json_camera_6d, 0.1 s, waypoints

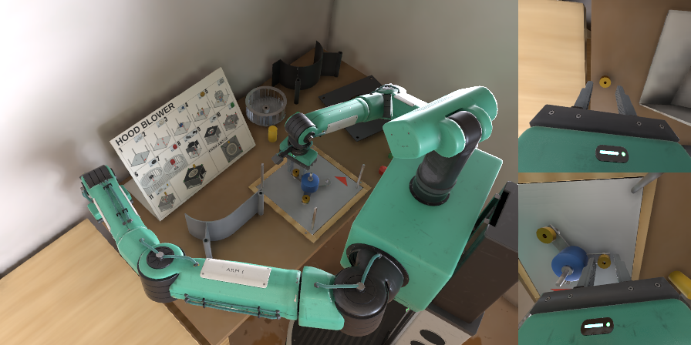R 120 -4 1527, 0 59 81, -79 -49 36, 34. L -416 144 1404, 0 58 82, 78 -51 36, 44. Base. Camera 1277, 0 -58 -81
{"right": {"position": [0.120, -0.004, 1.527], "rotation": [-0.611, 0.642, -0.463, -0.791, -0.494, 0.360], "gripper": 0.034}, "left": {"position": [-0.416, 0.144, 1.404], "rotation": [-0.630, -0.634, 0.449, 0.777, -0.514, 0.364], "gripper": 0.044}, "base": [0.000, 0.000, 0.000]}

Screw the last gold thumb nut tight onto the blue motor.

{"right": {"position": [0.120, -0.028, 1.499], "rotation": [-0.608, 0.644, -0.464, -0.794, -0.492, 0.358], "gripper": 0.034}, "left": {"position": [-0.416, 0.159, 1.425], "rotation": [-0.751, -0.539, 0.382, 0.660, -0.613, 0.434], "gripper": 0.044}, "base": [0.000, 0.000, -0.001]}
